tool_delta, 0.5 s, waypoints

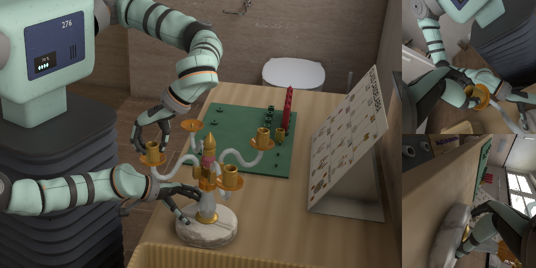R 0 782 1037, 74 59 -32, 45 -8 89, 80, tips 2 -6 103, 13 89 104, 3 85 105. L -91 572 982, 2 100 1, 100 -2 2, 23, tips 13 -21 105, 20 -56 105, 5 -56 106. Base. Camera 818, 1 48 88, 100 -2 0

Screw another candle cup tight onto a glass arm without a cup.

R505498504501501500499t510499501i505497501m500500500 L499501501499500502512t501507500i500492500m500492500 B500500500
